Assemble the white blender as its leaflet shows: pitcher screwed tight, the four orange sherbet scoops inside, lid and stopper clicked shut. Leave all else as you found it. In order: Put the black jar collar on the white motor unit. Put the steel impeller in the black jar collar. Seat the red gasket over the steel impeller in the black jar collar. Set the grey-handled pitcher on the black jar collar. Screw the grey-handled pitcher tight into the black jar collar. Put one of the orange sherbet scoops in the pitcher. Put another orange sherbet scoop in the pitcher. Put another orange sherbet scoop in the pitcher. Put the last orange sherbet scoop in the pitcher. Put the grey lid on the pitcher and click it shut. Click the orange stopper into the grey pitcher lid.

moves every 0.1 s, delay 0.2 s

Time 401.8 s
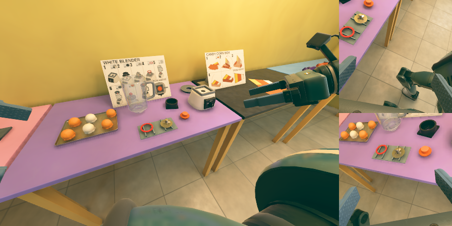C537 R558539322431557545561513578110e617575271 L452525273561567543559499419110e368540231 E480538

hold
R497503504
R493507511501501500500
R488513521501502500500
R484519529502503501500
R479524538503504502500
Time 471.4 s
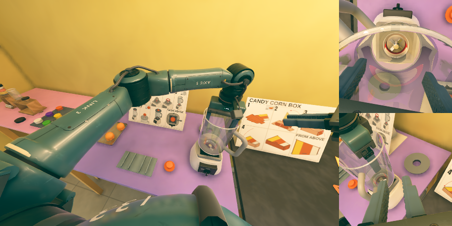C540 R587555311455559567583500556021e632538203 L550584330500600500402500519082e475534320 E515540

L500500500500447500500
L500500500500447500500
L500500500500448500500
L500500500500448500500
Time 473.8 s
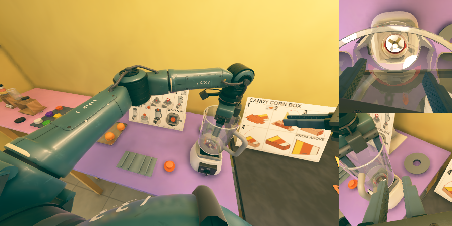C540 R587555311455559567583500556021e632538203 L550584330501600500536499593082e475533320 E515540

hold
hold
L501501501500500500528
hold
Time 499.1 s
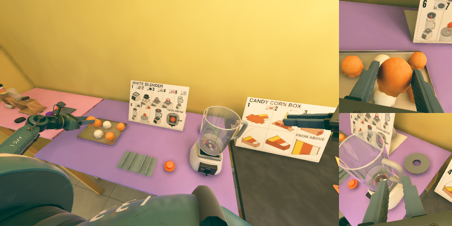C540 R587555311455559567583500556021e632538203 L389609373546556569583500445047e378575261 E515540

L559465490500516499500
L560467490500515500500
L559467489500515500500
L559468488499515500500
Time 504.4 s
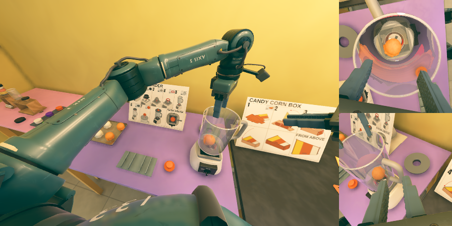C540 R587555311455559567583500556021e632538204 L545560333512599492444501417066e467528322 E515540

L452503521494478487500
L447512520495480487500
L445517518496481488500
L444521516497483489500
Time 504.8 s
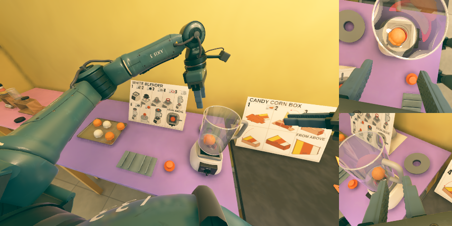C540 R587555311455559567583500556021e632538204 L526560342534593490472500404066e440536326 E515540

L443523515498484490500e434530478
L443525513499485491500e438525472
L444526512500485492500
L444526511500486493500
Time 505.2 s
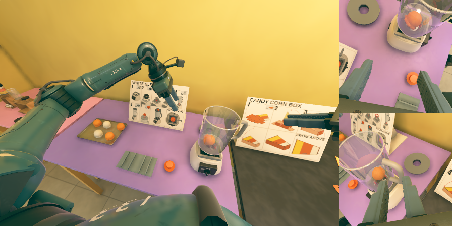C540 R587555311455559567583500556021e632538203 L502570348550587498496500400066e411548317 E515540

L443526509500487493500
L443526508501487493500
L443527508501487494500
L443527508501488495500
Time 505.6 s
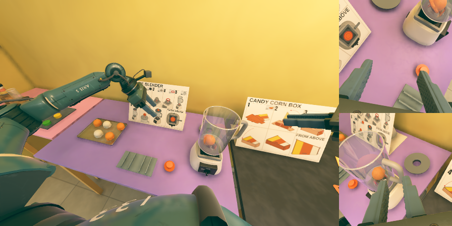C540 R587555311455559567583500556021e632538203 L478581353559580510516500401066e389551300 E515540

L443528508501488495500
L442528507502487495500
L442528506502487495500
L443529507502487495500
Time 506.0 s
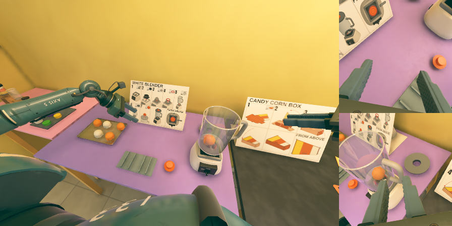C540 R587555311455559567583500556021e632538203 L453593356562575522534500406066e376546282 E515540

L443530508502486495500
L443531508503486496500
L444531508503486496500
L445533509503485496500
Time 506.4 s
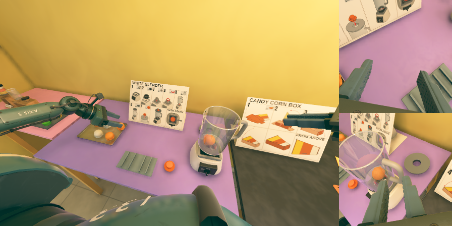C540 R587555311455559567583500556021e632538203 L429605359561570537552499415066e372539273 E515540

L448534510504484496500
L456534511505484496500
L467531511505485496500
L481525509504488497500
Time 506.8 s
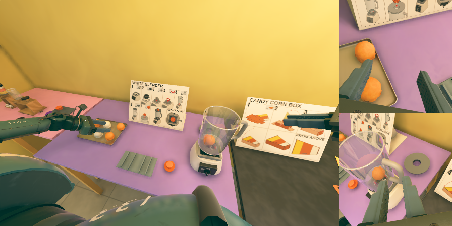C540 R587555311455559567583500556021e632538203 L407619364555564554570500428066e372541273 E515540

L492518507503491498500
L498509504
hold
hold
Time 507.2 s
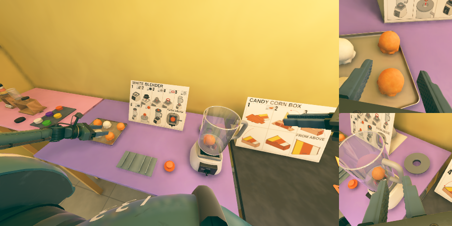C540 R587555311455559567583500556021e632538203 L402628366550560563579500438066e373546275 E515540

hold
hold
L501507500
L503516501
L505525502500499499500
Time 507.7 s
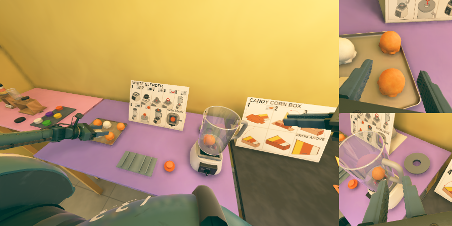C540 R587555311455559567583500556021e632538204 L402628367550559563579500438066e373546275 E515540

L505529502
L503525502
L502518502
L501509502
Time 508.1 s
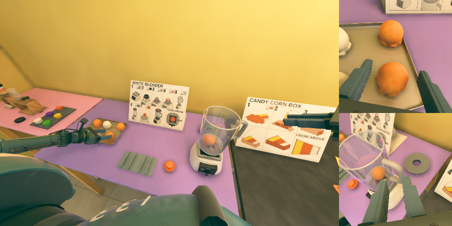C540 R587555311455559567583500556021e632538203 L404639367550559564579499439066e376555278 E515540

hold
hold
hold
L500500500500500501497
L500500500500500500496
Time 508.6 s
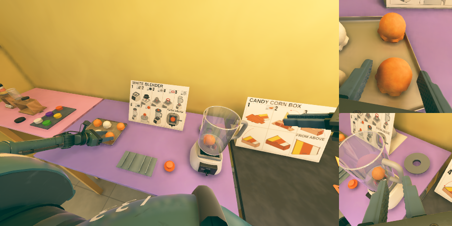C540 R587555311455559567583500556021e632538203 L404641368550559564579499439066e376557279 E515540

L500500500500500500497
hold
L500500500500500500497
hold
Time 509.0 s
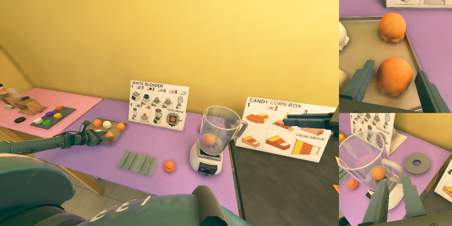C540 R587555311455559567583500556021e632538203 L404642368549559564579500439060e376557278 E515540

L500500500500500500497
hold
L500500500500500500497
hold
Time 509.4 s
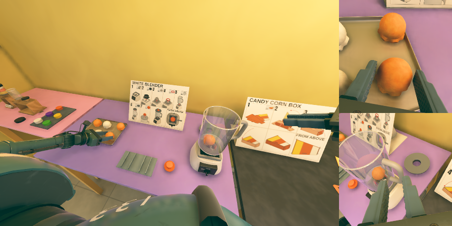C540 R587555311455559567583500556021e632538203 L404641368549559564579500439054e376557278 E515540

L500500500500500500497
hold
L500500499500500500497
Le500497502
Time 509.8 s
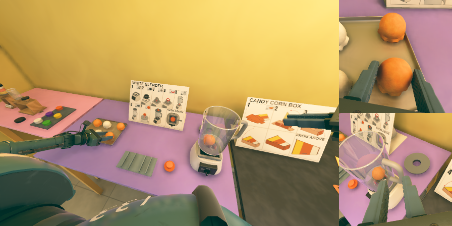C540 R587555311455559567583500556021e632538203 L404641368549559564579500439048e376557278 E515540

L500495500
L501486500499501501500
L505475500498505501500
L513464500497511503500
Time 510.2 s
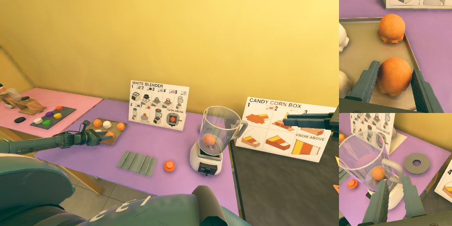C540 R587555311455559567583500556021e632538203 L404639368549560563579500439047e376554278 E515540

L524460498495516504500
L535460497495518505500
L544462497495518505500
L550463497496518505500
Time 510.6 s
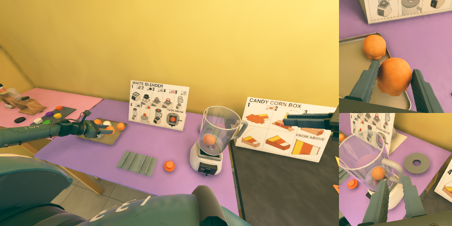C540 R587555311455559567583500556021e632538203 L414623367557566549565500424047e374546278 E515540

L553464496496518505500
L553465494497517505500
L552466493498516505500
L553466493498515505500
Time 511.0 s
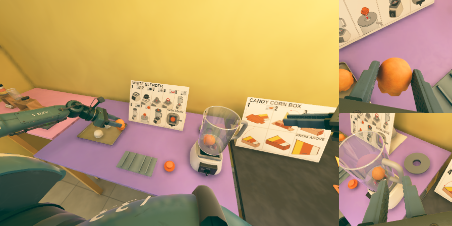C540 R587555311455559567583500556021e632538203 L435608365562572530543500410047e376545282 E515540

L553466492498515505500e514500525
L553466490498514505500
L552466489498514505500
L552467488499514505500
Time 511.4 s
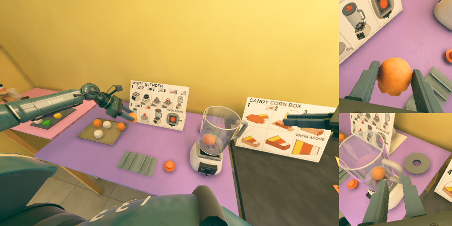C540 R587555311455559567583500556021e632538203 L458593361561578514523500403047e381545292 E515540

L552466487499513506500
L552466486500513506500
L551467486500513506500e535487533
L551468485500512506500
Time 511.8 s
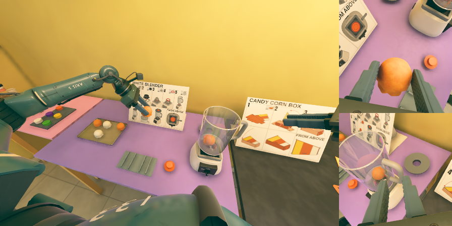C540 R587555311455559567583500556021e632538203 L480579356555583502504500400047e393544306 E515540

L552469484500512507500
L552470482501512507500
L552472482501513507500
L553474481502513508500
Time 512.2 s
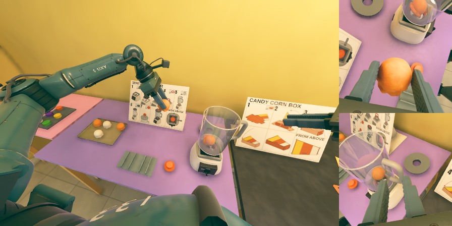C540 R587555311455559567583500556021e632538203 L501566349546589493486500401047e412537318 E515540

L554478480502514509500
L554483478503514510500
L554490478504515510500
L553498478506517511500
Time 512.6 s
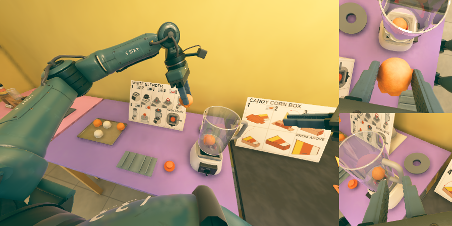C540 R587555311455559567583500556021e632538203 L524556340531594488466499406047e438527325 E515540

L548510480507518511500
L541522483507519511500
L531534488507519510500
L522545492508519509500
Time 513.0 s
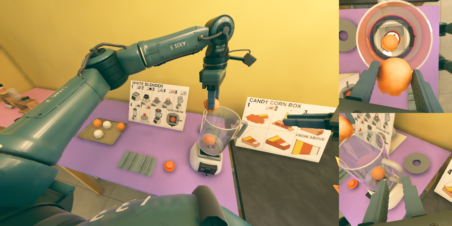C540 R587555311455559567583500556021e632538204 L544560331512599491443500418047e465523322 E515540

L513551496507517507500
L505550499505511504500
L500542500502506502500
L499530500
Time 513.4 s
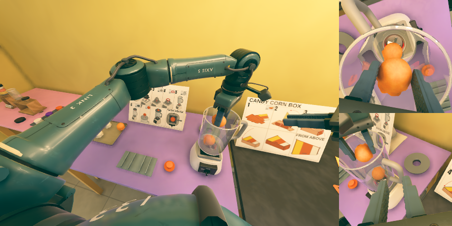C540 R587555311455559567583500556021e632538203 L551580329500600499426500433047e476530319 E515540

L500517500
hold
hold
hold
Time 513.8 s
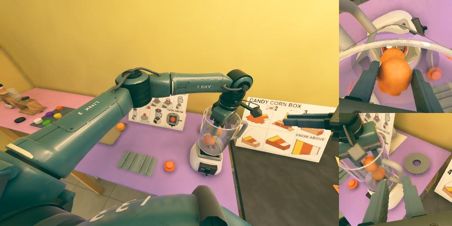C540 R587555311455559567583500556021e632538203 L551589329499600499424499435047e476534320 E515540

L500500500
L500500500500500500519
hold
hold
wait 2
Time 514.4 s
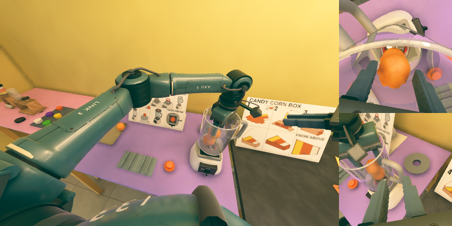C540 R587555311455559567583500556021e632538203 L551589329500600499424499435061e476534320 E515540

hold
L500498500
L500490500
L500480500500499500500
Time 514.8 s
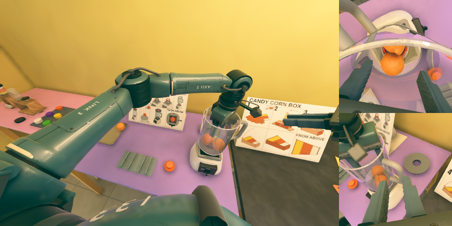C540 R587555311455559567583500556021e632538203 L551589329500600499424499435066e476534320 E515540

L500466500500496499500
L498455500499492499500
L491450503497486497500e489474501
L484453506496481496500e479475503
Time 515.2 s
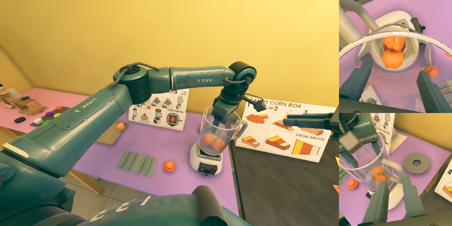C540 R587555311455559567583500556021e632538203 L550578329501600499427500432066e476528319 E515540

L473462510496478495500e468484508
L464473513497476494500e456493511
L454485518497475494500e444499511
L447495520497474493500e436503508
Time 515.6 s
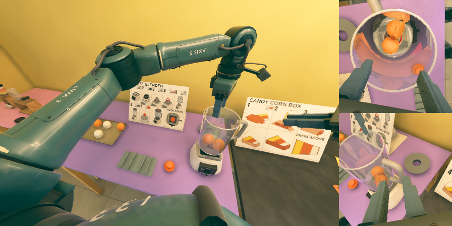C540 R587555311455559567583500556021e632538203 L542560332508600495449500414066e462521322 E515540

L443504521498474493500
L441510520498475493500
L442514520499476494500
L442517521500477494500
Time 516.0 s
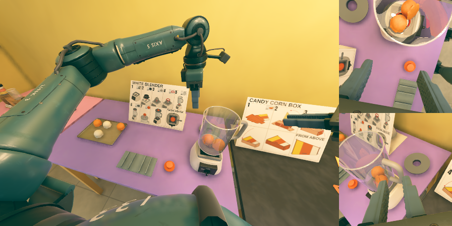C540 R587555311455559567583500556021e632538203 L519558341520598497484500401066e434524324 E515540

L443519520501477494500
L443520520501477494500
L443521520501477494500
L443522520502478494500
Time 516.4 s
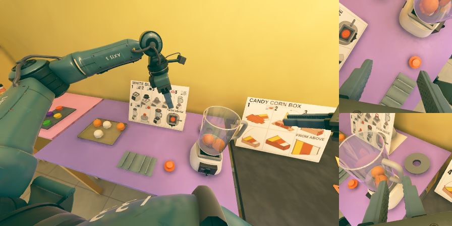C540 R587555311455559567583500556021e632538203 L495566349529595506519500402066e408531316 E515540

L443523520503478494500
L443523521504477494500
L442523521504477494500e466507465
L442524521504477495500e471504465
